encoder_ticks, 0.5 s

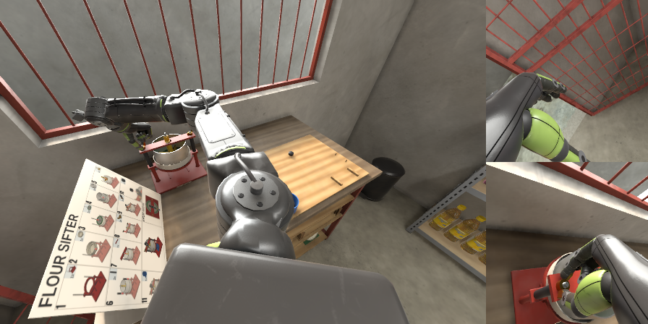R joints 93 63 -97 70 56 -89 96, 516 -585 217, 1 0 -100, 4 -100 0, 4, tips 7 34 123, 18 61 124, 7 44 68, -9 40 60, -21 40 55. L joints 82 77 -37 125 83 -107 51, 375 343 416, 1 0 -100, -98 -17 -1, 96, tips 15 12 123, 21 -106 124, 4 -106 125, -13 -107 122, -28 -104 102. Torso joints 466. Base. Head -81 42. Camera 36 -84 641, 11 -73 -67, -99 -15 0
3109,2770,943,2848,2682,1033,3140,4,7,34,123,18,61,124,7,44,68,-9,40,60,-21,40,55,2976,2919,1632,3476,2987,836,2627,96,15,12,123,21,-106,124,4,-106,125,-13,-107,122,-28,-104,102,466,0,0,2048,1121,2525

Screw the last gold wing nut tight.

3096,2701,957,2742,2697,948,3240,7,15,32,123,15,62,125,7,44,68,-10,41,61,-21,40,55,2976,2920,1633,3476,2987,837,2627,96,15,12,123,21,-106,124,4,-106,125,-13,-107,122,-28,-104,102,466,0,0,2048,1123,2525
